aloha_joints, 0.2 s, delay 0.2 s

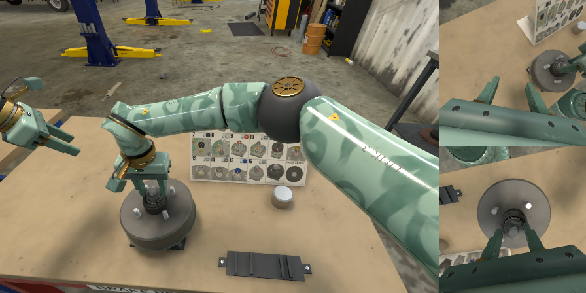R joints 98 -9 -109 63 -104 88 -123, 477 85 986, 0 -1 -100, 22 98 -1, 45. L joints 86 50 -76 77 -103 84 -63, 594 274 1081, 25 -44 -86, -88 -47 -1, 56. Torso joints 382. Base. Head -12 42. Camera 133 -17 1426, 73 -15 -67, -21 -98 0
[1.509, 0.881, -1.334, 1.348, -1.800, 1.463, -1.095, 0.51, 1.712, -0.160, -1.910, 1.100, -1.813, 1.544, -2.151, 0.41, 0.382, 0.000, 0.000, 0.000, -0.208, 0.735]

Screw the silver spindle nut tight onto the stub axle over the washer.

[1.509, 0.881, -1.334, 1.350, -1.801, 1.463, -1.093, 0.51, 1.711, -0.160, -1.911, 1.099, -1.812, 1.543, -2.165, 0.18, 0.382, 0.000, 0.000, 0.000, -0.207, 0.735]
